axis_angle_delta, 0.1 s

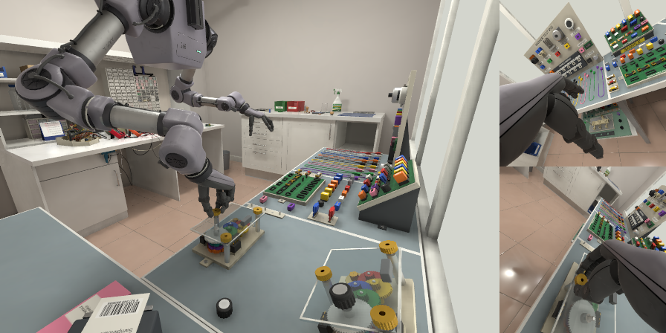R 284 -357 85, -1 -1 -100, 37 93 -1, 18, tips 14 31 124, 22 64 125, 5 65 125, -11 40 62, -27 38 56. L 289 320 189, 24 0 -97, -97 0 -24, 96, tips 15 12 123, 26 -105 124, 5 -106 125, -16 -106 122, -40 -102 103. Base. Camera 504 -867 391, -22 92 -31, 97 22 -1

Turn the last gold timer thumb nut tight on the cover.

right position: 0.1 0.1 0.1; rotation: 0.00 -0.02 -1.00 26.5; gripper: 0.3; thumb: 0.2 1.7 -0.5; index: -0.1 -0.9 -0.3; middle: 0.0 -0.9 -0.4; ring: 0.0 0.0 -0.3; little: 0.0 0.0 -0.2
left position: 0.0 0.0 0.0; rotation: 0.92 -0.30 0.24 0.1
base: 0.0 0.0 0.0
